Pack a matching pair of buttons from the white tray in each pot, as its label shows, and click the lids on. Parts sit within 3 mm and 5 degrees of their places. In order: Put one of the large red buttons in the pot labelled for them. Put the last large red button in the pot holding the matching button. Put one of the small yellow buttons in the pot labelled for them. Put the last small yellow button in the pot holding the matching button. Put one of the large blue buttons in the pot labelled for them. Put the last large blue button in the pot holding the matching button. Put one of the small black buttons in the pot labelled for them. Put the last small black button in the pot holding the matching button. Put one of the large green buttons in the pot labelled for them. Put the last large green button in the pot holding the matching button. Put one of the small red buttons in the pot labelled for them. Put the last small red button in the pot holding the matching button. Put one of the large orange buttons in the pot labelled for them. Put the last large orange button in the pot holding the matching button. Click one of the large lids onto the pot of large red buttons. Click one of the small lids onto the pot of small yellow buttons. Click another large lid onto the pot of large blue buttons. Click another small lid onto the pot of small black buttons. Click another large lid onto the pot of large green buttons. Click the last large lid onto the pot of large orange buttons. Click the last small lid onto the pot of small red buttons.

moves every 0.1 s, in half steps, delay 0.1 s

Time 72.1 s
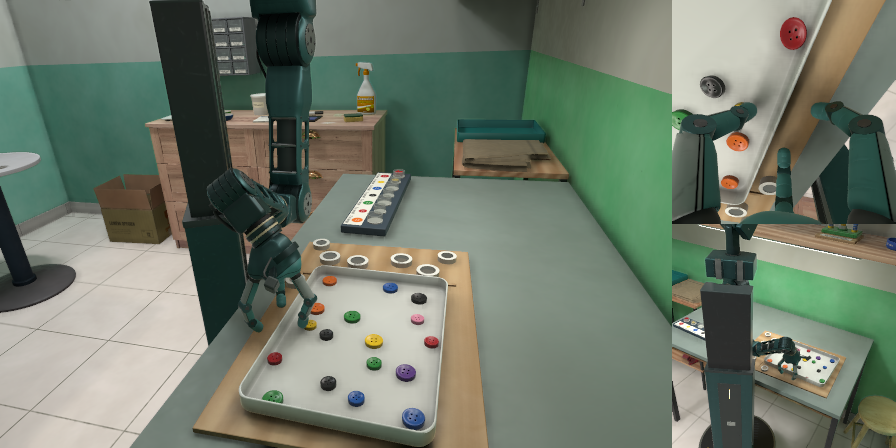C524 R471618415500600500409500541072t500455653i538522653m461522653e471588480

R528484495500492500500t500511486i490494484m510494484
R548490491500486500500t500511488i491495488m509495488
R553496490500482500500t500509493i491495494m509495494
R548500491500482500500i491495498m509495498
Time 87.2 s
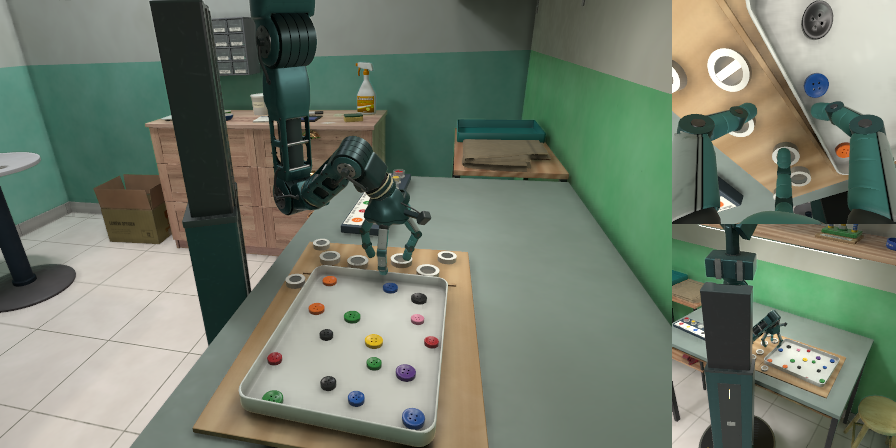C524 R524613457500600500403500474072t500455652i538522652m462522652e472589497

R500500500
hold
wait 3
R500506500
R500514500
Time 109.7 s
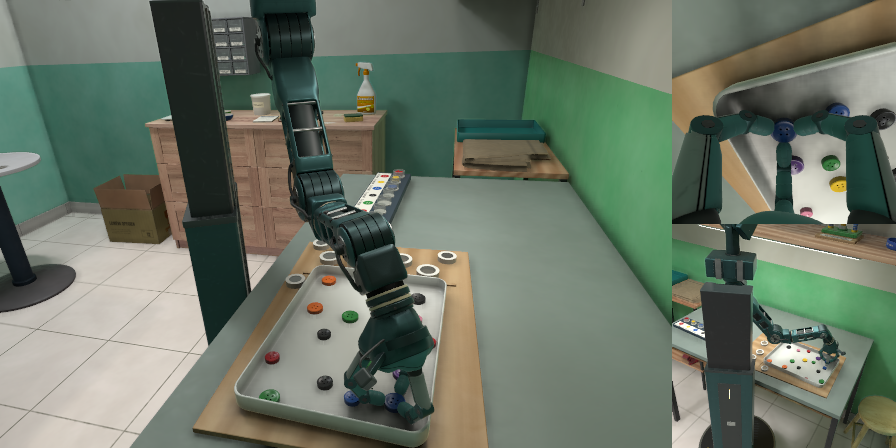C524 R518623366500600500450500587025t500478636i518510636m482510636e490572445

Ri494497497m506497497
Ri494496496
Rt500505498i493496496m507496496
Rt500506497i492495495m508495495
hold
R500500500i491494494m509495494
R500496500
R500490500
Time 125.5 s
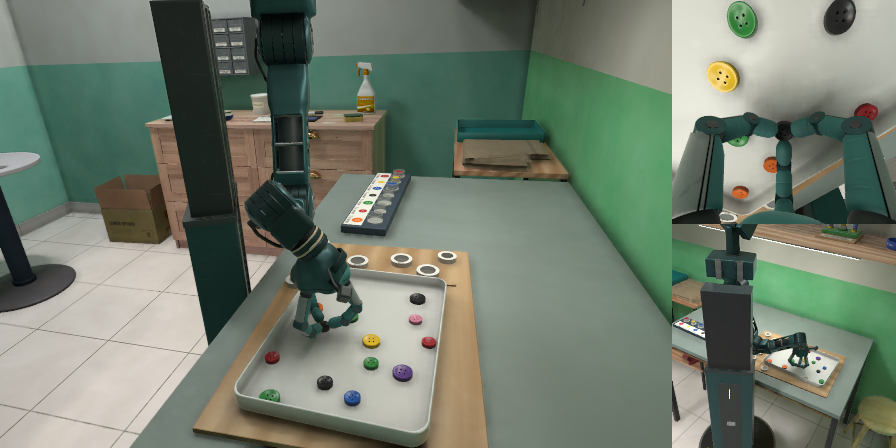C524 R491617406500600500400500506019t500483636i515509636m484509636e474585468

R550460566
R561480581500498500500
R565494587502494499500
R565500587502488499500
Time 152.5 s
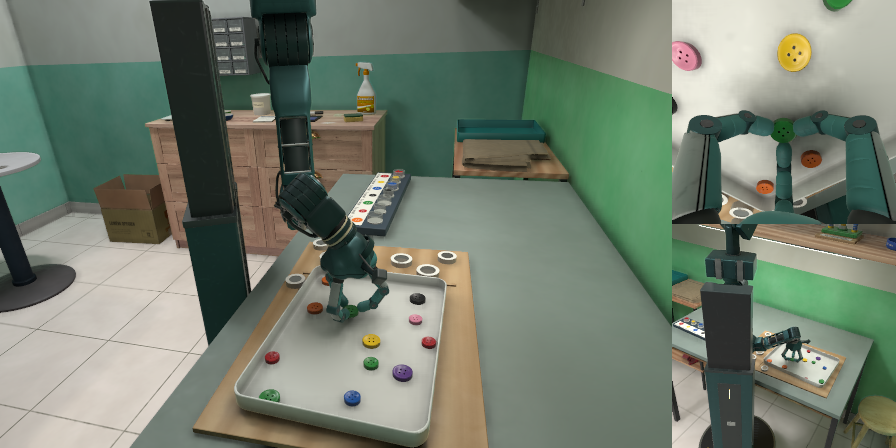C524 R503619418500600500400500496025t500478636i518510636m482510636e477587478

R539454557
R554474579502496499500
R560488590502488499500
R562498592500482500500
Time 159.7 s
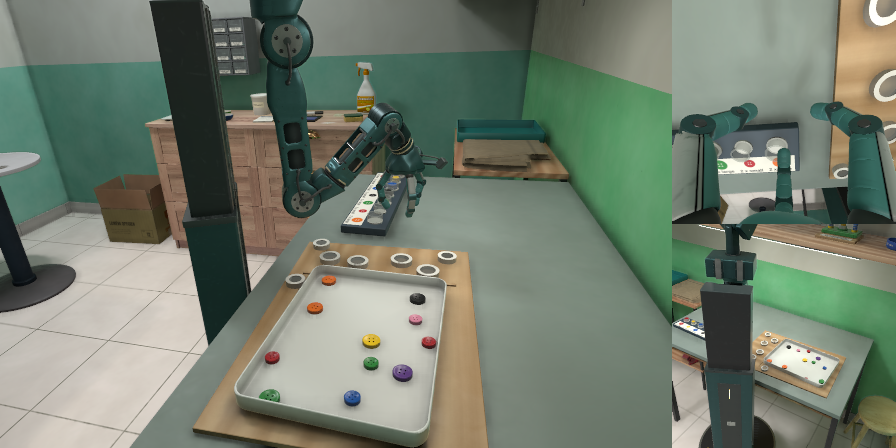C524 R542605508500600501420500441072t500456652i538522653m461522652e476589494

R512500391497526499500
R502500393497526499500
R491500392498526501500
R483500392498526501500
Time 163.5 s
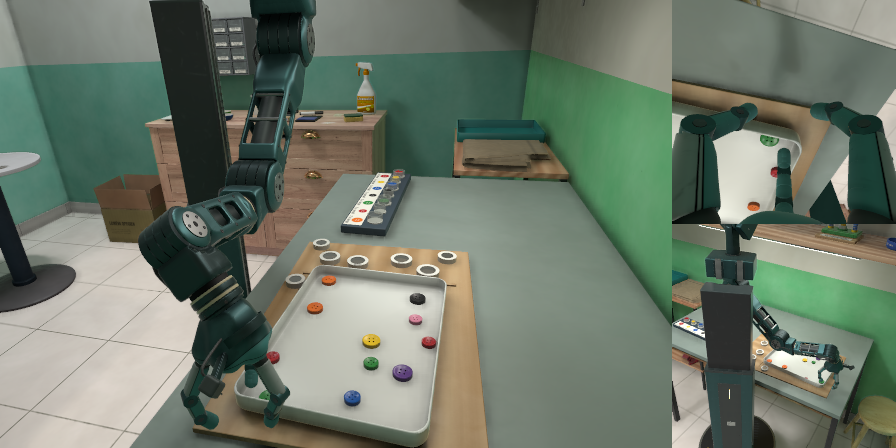C524 R467613359500600500413500550072t500456652i538522653m461522652e463561432

R502506499
R504514499
R504520499
R504522499
R502518499
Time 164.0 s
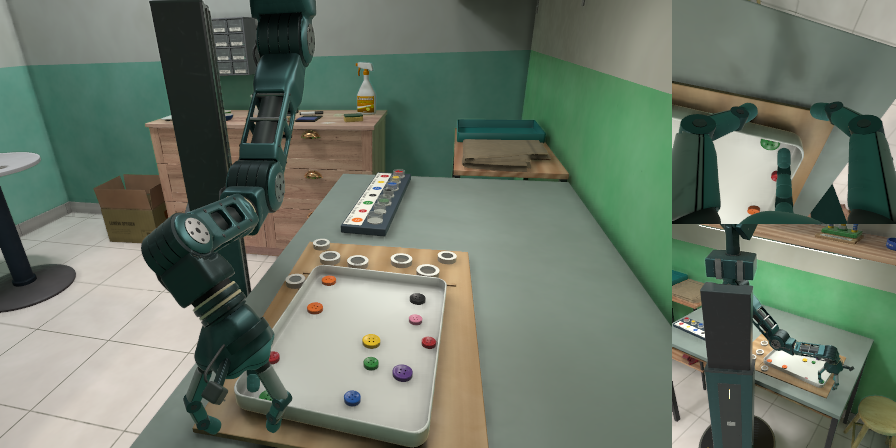C524 R467617358500600500414500550072t500456652i538522653m461522652e464561432

R500512500
R500506500
hold
R508498500
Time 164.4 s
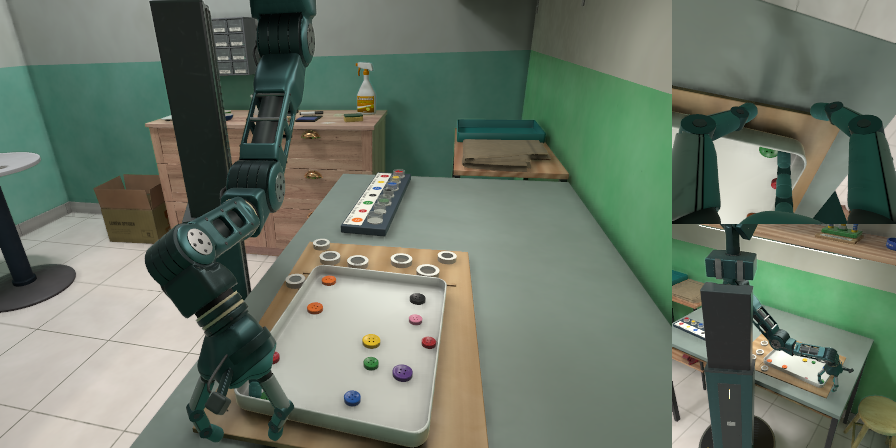C524 R467619358500600500413500550072t500456652i538522653m461522652e464561432

R517498501
R526500502
R532500502
R536500501
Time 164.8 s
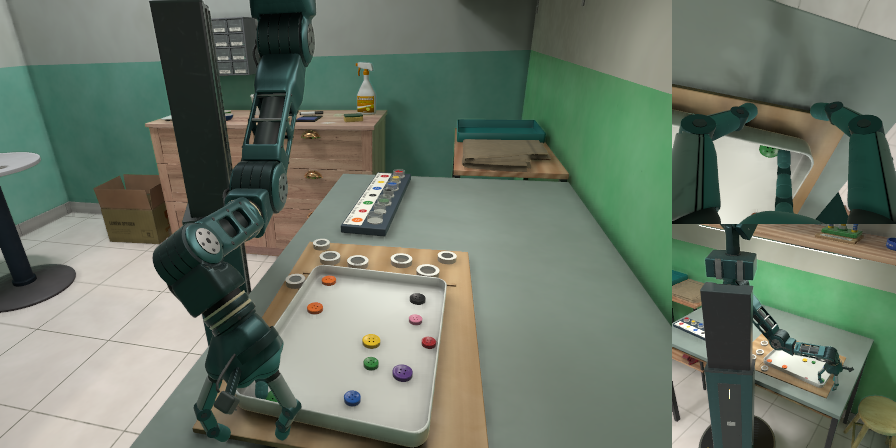C524 R471619358500600500413500550072t500456652i538522653m461522652e465562432

R536500501
R534500502
R532500503
R526500502
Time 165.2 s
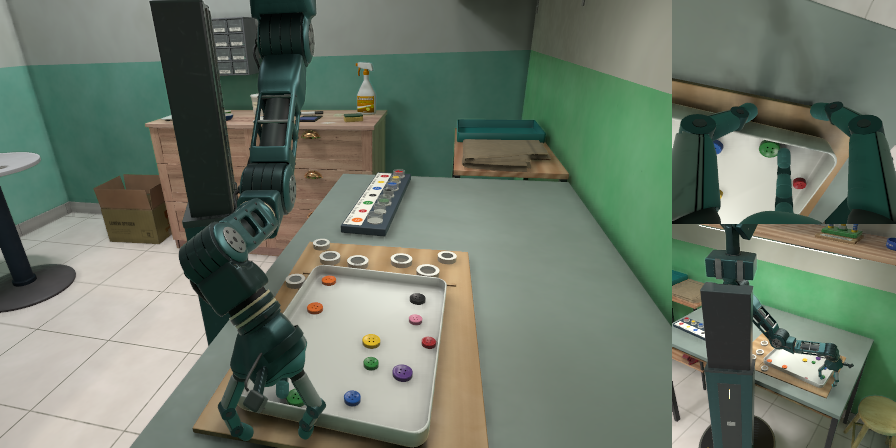C524 R479619359500600500414500550072t500456652i538522653m461522652e470563433

R518500503
R509496501
R502492499
hold
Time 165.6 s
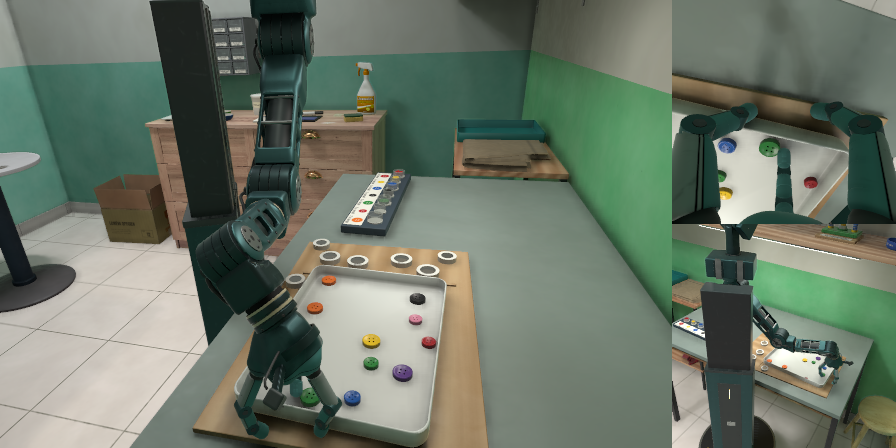C524 R482619359500600500413500550072t500456652i538522653m461522652e471564434

hold
hold
R501494502t500505493i495497492m505497493
R501488504t500509488i491495485m510494486
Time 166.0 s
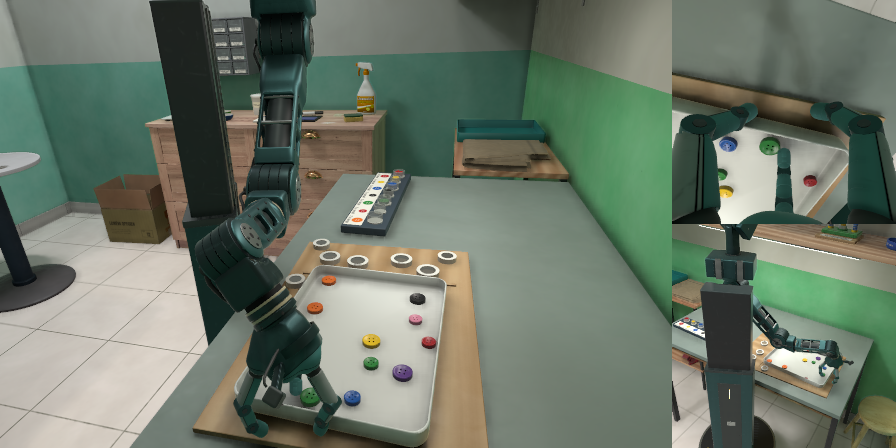C524 R482618359500600500413500550071t500456652i538522652m461522652e471564433

R506486513500508500500t500511485i491495485m510494485
R512488524500516500500t500511490i491495491m509495490
R515492535500522500500i495497497m507496496
R516496539500524500500i497498499m503498499
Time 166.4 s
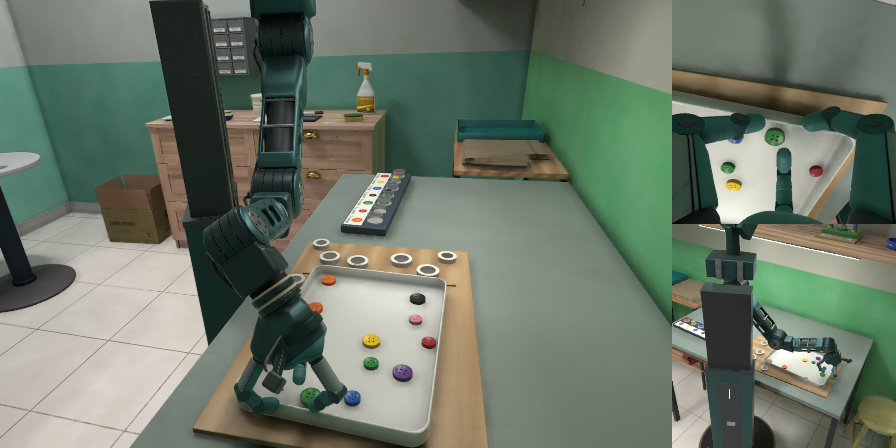C524 R484615362500600500418500557044t500470637i526515637m474515637e472567437

R515500535500524500500t500503500i496498500m503498500
R513502527500520500500t500496504i497498499m502499499
R510504518500514500500t500497502i494496497m506497497
R505504509t500503499i499499500m501499500
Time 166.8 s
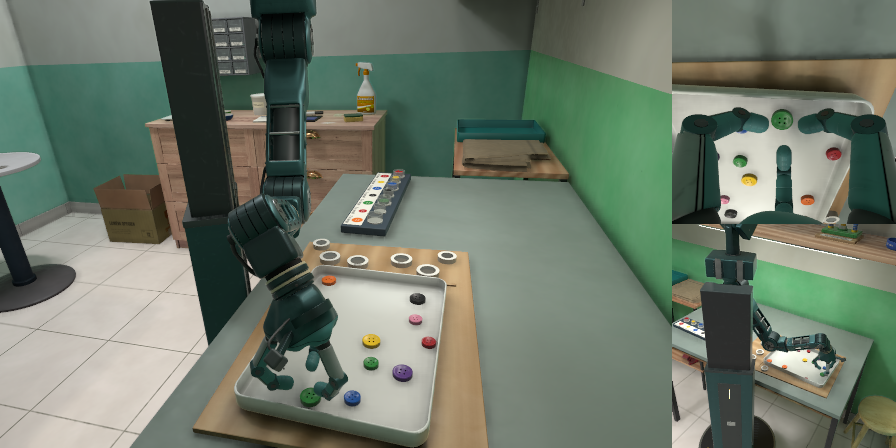C524 R487615369500600500428500569037t500471639i522513636m478513636e474574445

R501504504500502500500
hold
hold
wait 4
R500506500
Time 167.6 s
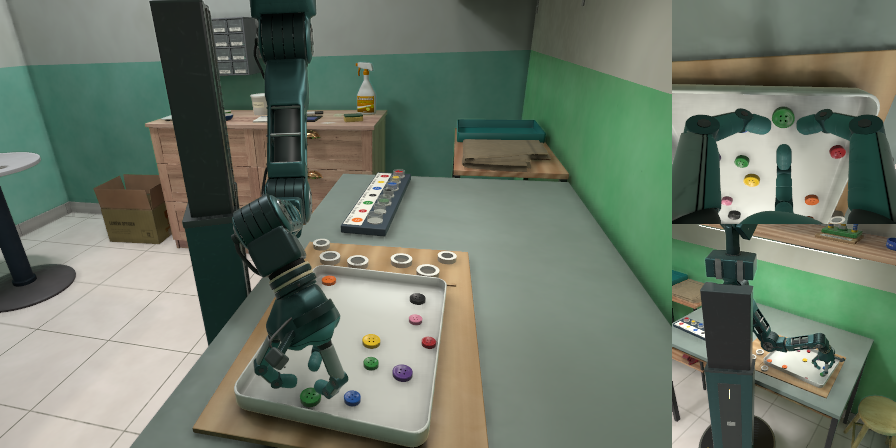C524 R487616370500600500429500571033t500475637i521512637m479512636e475575447

R500516500
R502526499
R501532497
R500526500
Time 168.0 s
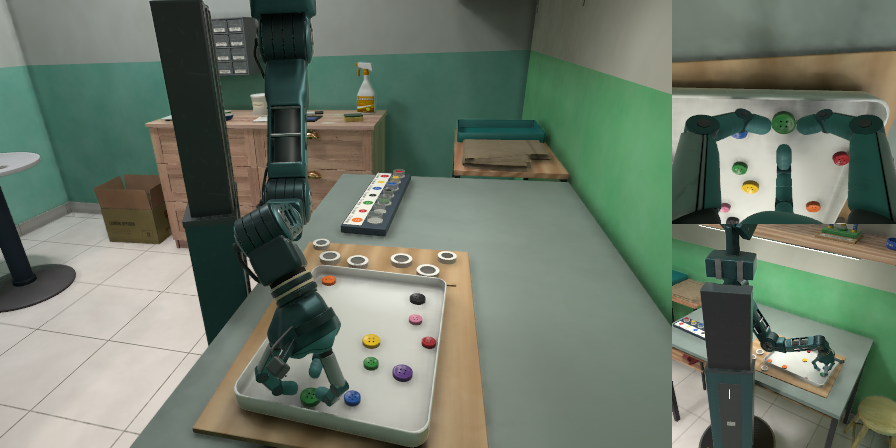C524 R488620370500600500429500571033t500475637i521512637m479512636e475575447

R500518500
hold
hold
hold
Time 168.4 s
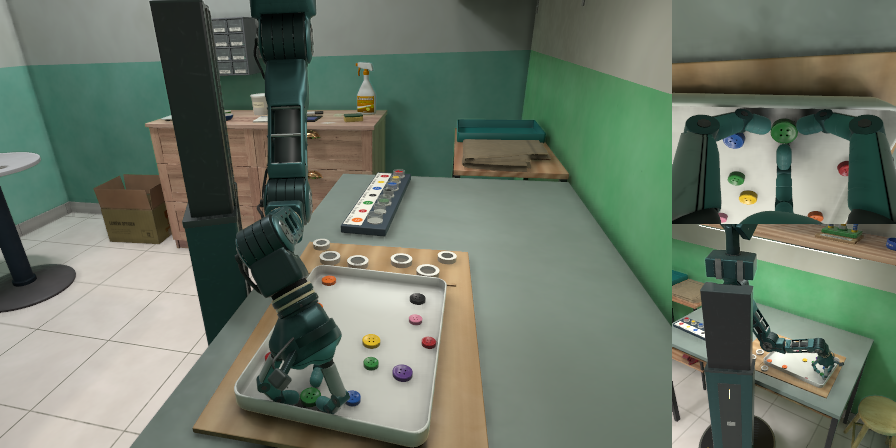C524 R488623370500600500429500571033t500475637i521512637m479512636e475575448

Rt500504500i496497500m504498500
hold
Rt500504500i495497500m504498500
Rt500504500i495497500m504498500
Rt500500499i498499499m502499499
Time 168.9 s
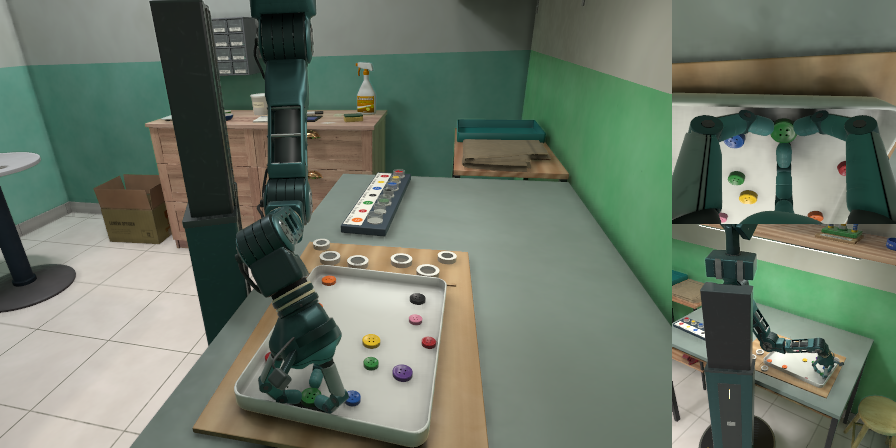C524 R488623370500600500429500571026t500479637i518510637m481511637e475575448

Rt500502497i495497496m505497496
hold
Rt500506497i494496496m507496496
Ri493496496
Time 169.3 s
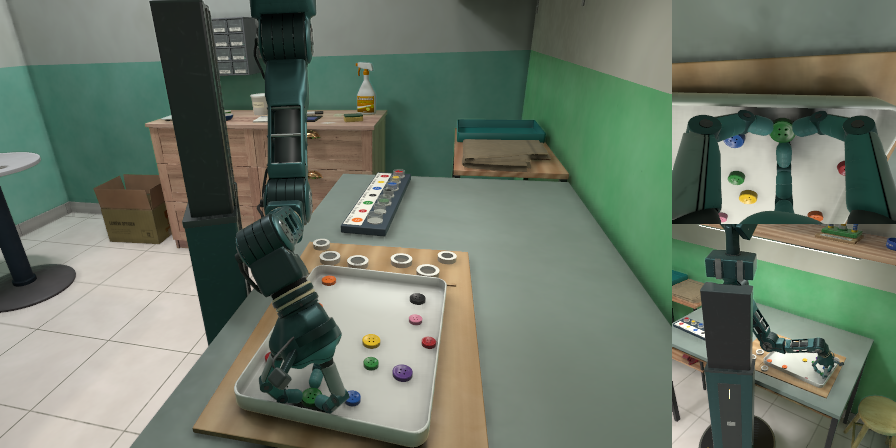C524 R488623370500600500429500571025t500477636i517510636m482510636e475575448

Rt500507497m508495496
Ri492495495m509494494
Rt500508496i491495494m510494494
R500498500
R498490501
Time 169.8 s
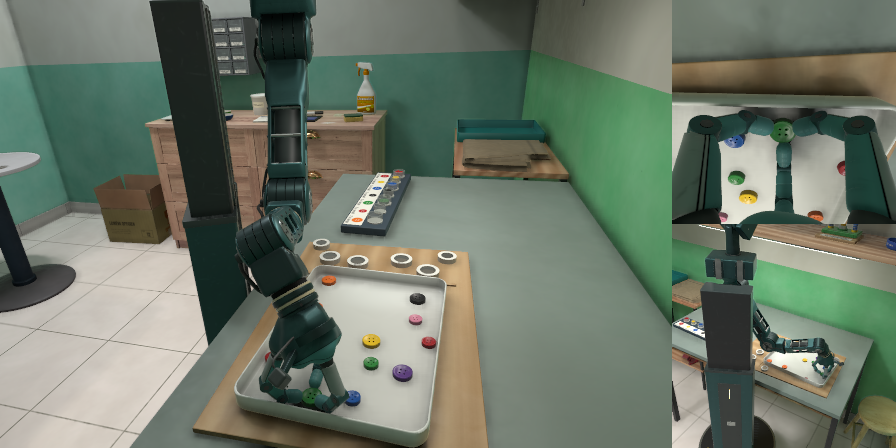C524 R488623370500600500429500571025t500478637i517510637m482510637e475575448

R498480501
R501464502500496500500
R504442507500490500500
R515438529500482500500
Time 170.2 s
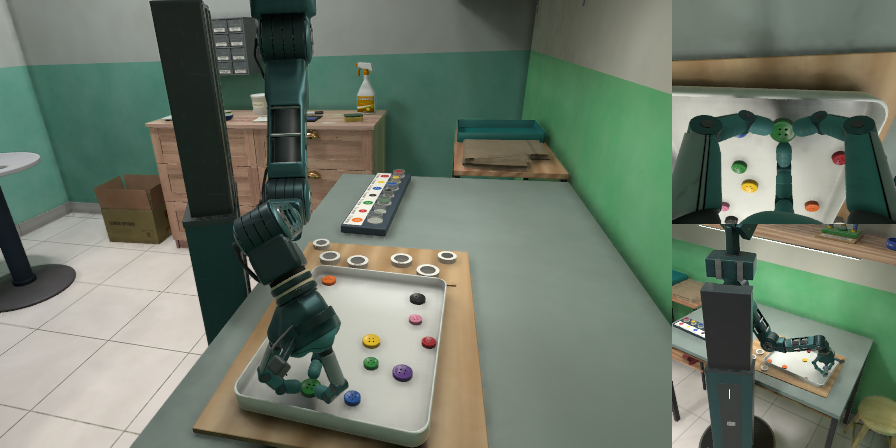C524 R488617370500600500428500569025t500478637i517510637m482510637e475575447

R532452561500476500500
R545474589503474501500
R548490600503472501500
R550498600502472499500
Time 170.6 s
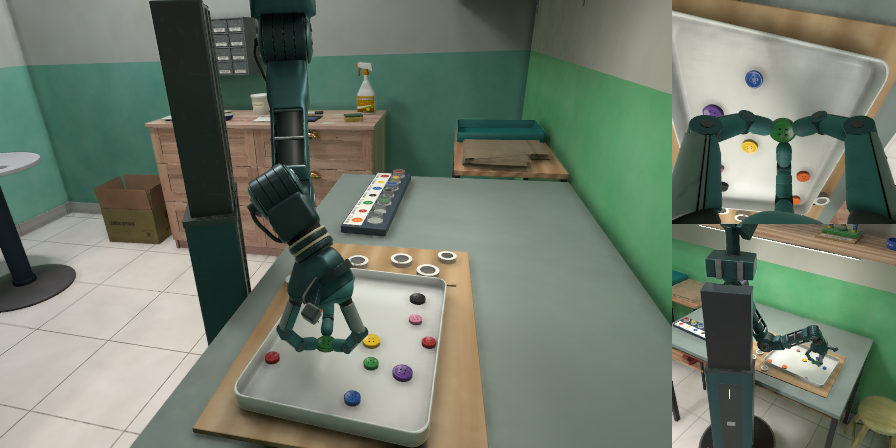C524 R495608384500600499417500556025t500478637i517510637m482510637e476578452

R550502600502472499500
R550502600502472499500m510493493
R550502600502472499500
R550500600502472499500
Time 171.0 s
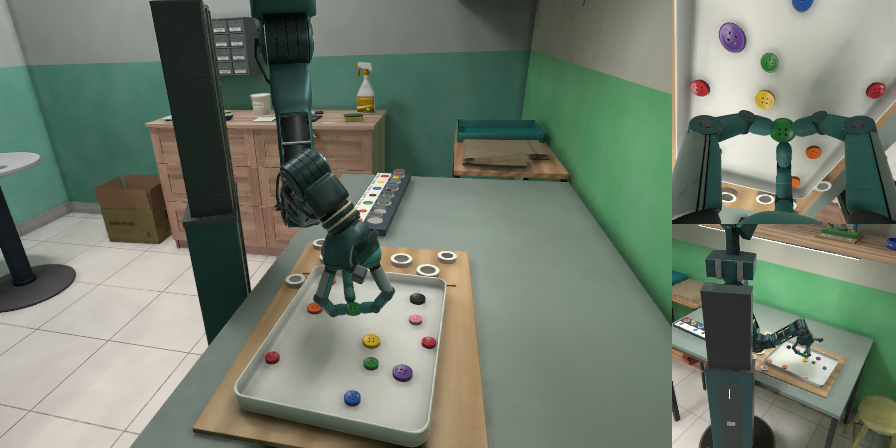C524 R505608406500600499407500537025t500478637i517510637m482510637e479584466

R550500600502472499500i491494495m510493493
R548502600502472499500i491494495m510493493
R548502598502472499500i491494495m510493493
R547500598502472499500t500508495i491494494m510493493
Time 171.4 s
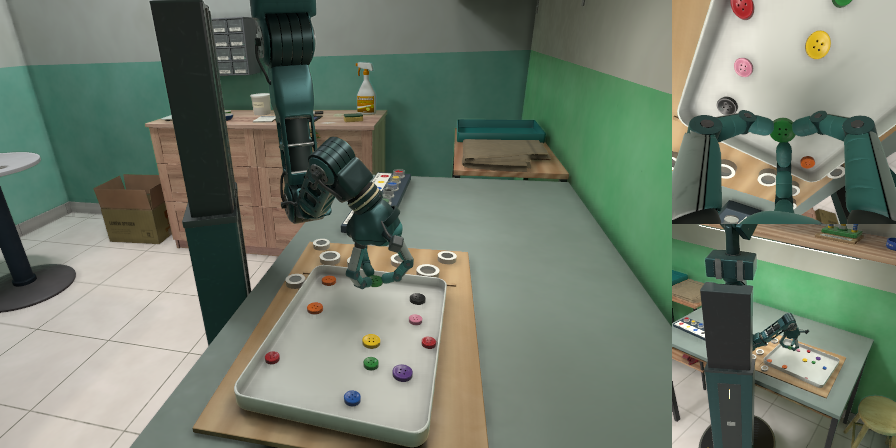C524 R516608428500600499401500516025t500478637i517510637m482510637e480588480

R549500598502474499500i491494494m510493493
R549500598502474499500i491494494m510493493
R549500598502472499500i491494494m510493493
R549500598502472499500i491494494m510492493
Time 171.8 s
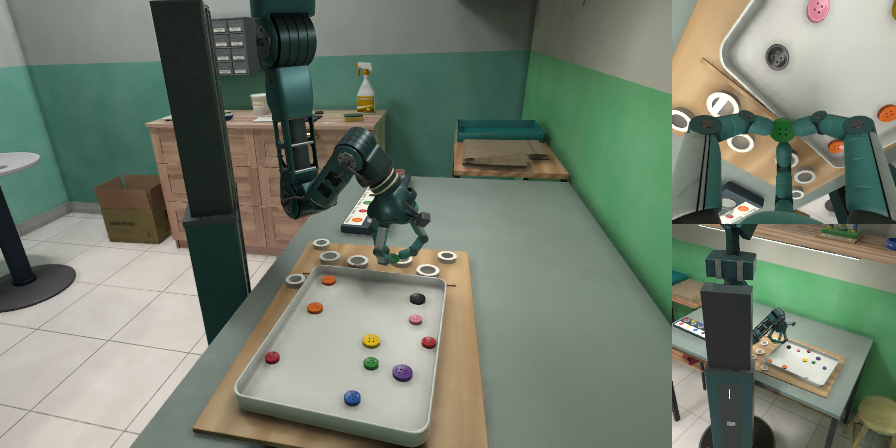C524 R528608452499600499400499493025t500478637i517510637m482510637e476589492

R549500598501472497500i491494494m510492493
R546500599501472497500i491494494m510492493
R540502603502472499500i491494494m509492493
R533502605502474499500i491494494m509492493
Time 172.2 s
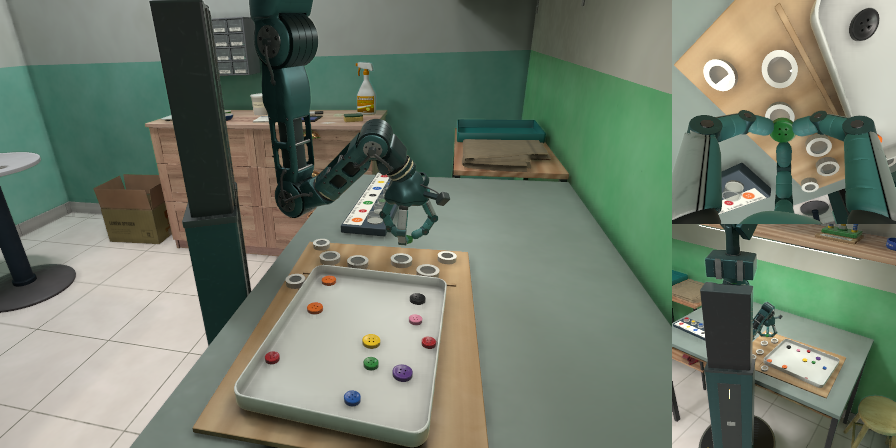C524 R537608471500600499403499474025t500478637i517510637m482510637e474589494

R525500607502474499500i491494494m509492493
R515500608502472499500i491494494m509492493
R505500610502472499500i491494494m509492493
R497500610502472499500i491494494m509492493
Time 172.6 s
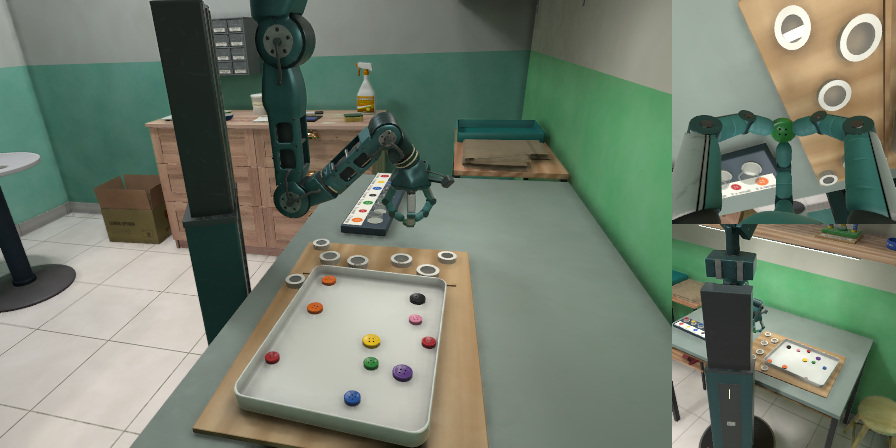C524 R541608494499600499411499455025t500478637i517510637m482510637e473589494

R488500610502472499500i491494494m509492493
R486500609504474499500i491494494m509492493
R486500609504474499500i491494494m509492493
R484500610502472499500i491494494m509492493
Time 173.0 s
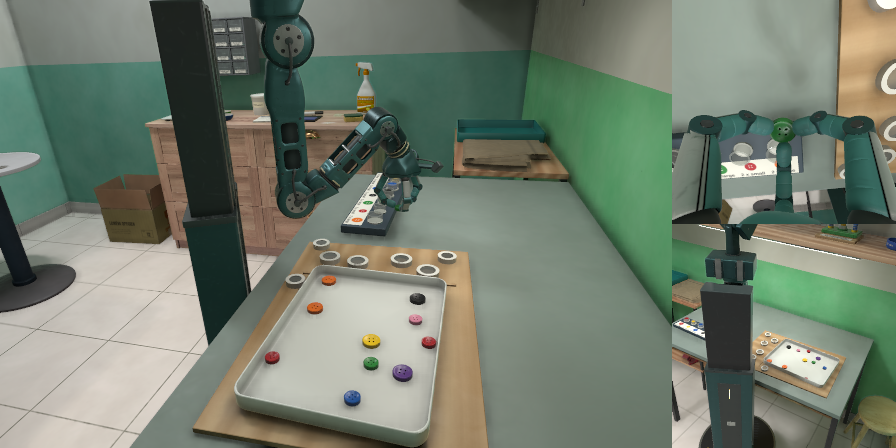C524 R538608518500600499422500438025t500478637i517510637m482510637e472589494

R485500612502472499500i491494494m509492493
R488500609502472499500i491494494m509492493
R488502602503472501500i492494494m509492493
R488504590503474501500i492494494m509492493
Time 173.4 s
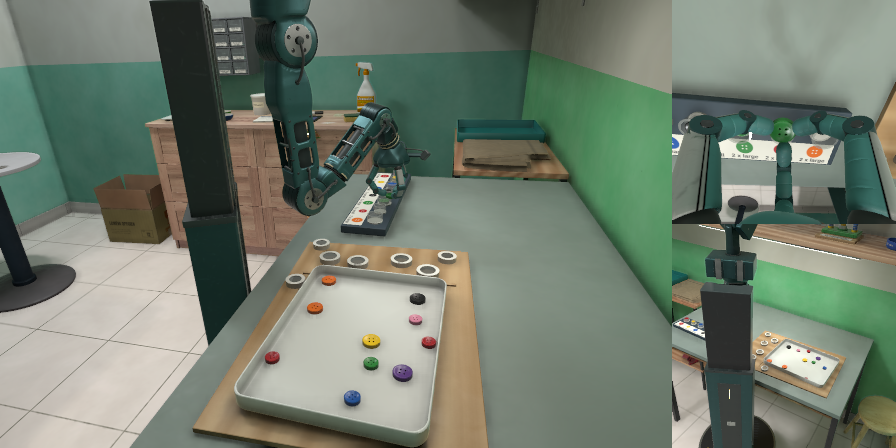C524 R534608544500600499439500421025t500478637i517510637m482510637e480589498

R490506574502478499500i492494494m509492493
R493506552502484499500i492494494m509492493
R497508530i492494494m509492493
R498508513501496502500i492494494m509492493
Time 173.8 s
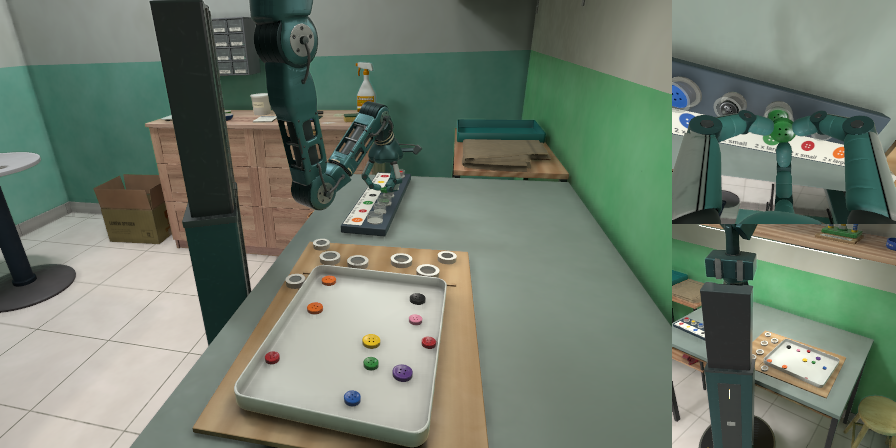C524 R532610556500600500449500414025t500478637i517510637m482510637e483588503

R499504504i492494494m509492493
Ri492494494m509491493
Ri492494494m509491493
Ri492494494m509491493
Ri492494494m509491493
Ri492494494m509491493
Ri492494494m509491493
Ri492494494m509491493
Ri492494494m509491493
Ri492494494m509491493
R500504500i492494494m509491493
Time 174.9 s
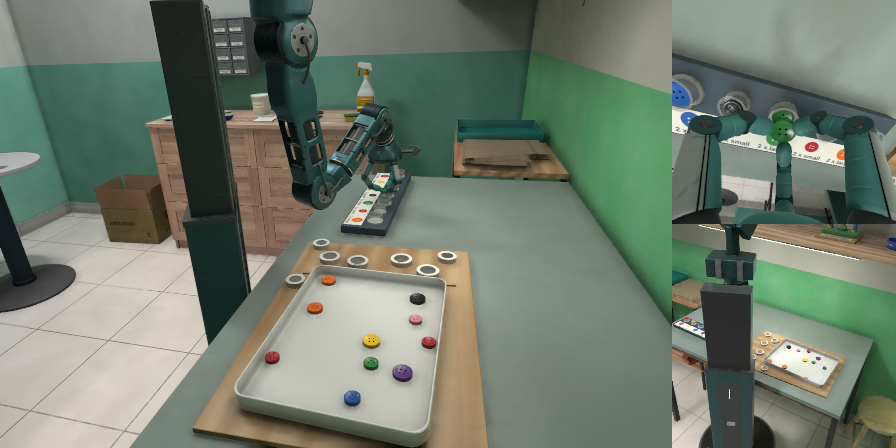C524 R532610557500600500450500414025t500478637i517510637m482510637e484588503

R500510500i492494494m509491493
R499516498i492494494m509491493
R497522499i492494494m509491493
R497520499i492494494m509491493
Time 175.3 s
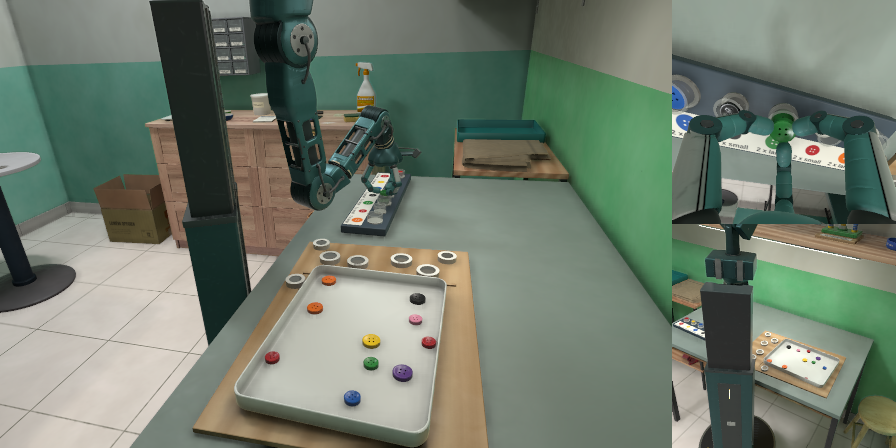C524 R532613556499600500450500414025t500478637i517510637m482510637e483588502

R500514500i492494494m509491493
Ri492494494m509491493
R500502500i492494494m509491493
Ri492494494m509491493
